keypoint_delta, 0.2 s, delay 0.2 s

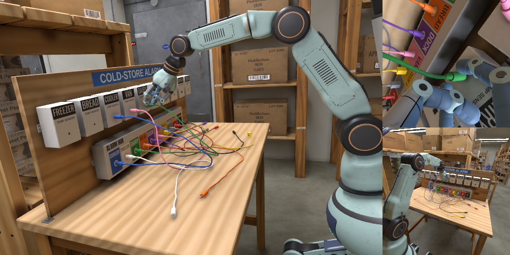R -161 155 964, -54 82 20, -77 -58 28, 33, tips 0 28 100, 20 11 146, -20 11 147. Base. Camera 371, -2 26 97, 100 8 0

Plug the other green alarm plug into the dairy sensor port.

R505501499503502498496497500t500501502i499500499m500500500 B500500500
